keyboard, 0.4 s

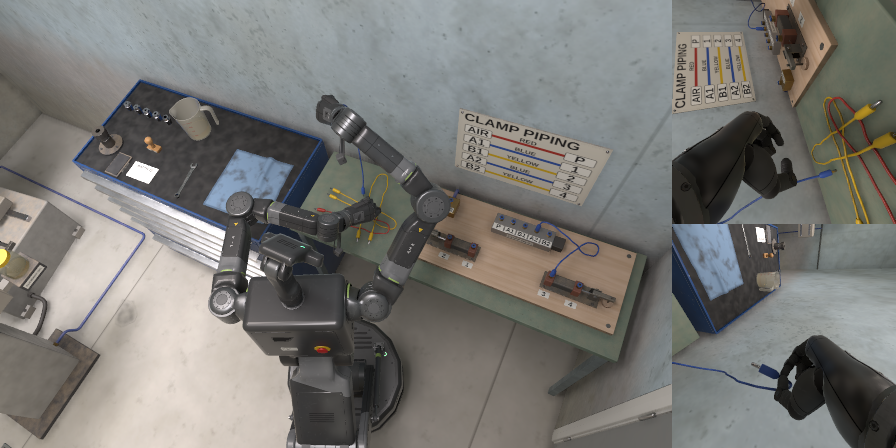R -178 1116 969, 27 64 71, -93 0 36, 0, tips 18 39 107, 19 52 109, 7 45 62, -10 44 56, -22 42 51. L -142 1475 843, 1 62 79, -100 0 2, 11, tips 17 -29 106, 18 -65 107, 6 -44 74, -10 -40 66, -22 -40 59. Base. Camera 1594, -15 87 46, 99 16 0

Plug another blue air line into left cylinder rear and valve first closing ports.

R> d10 f3 w27 L> x1
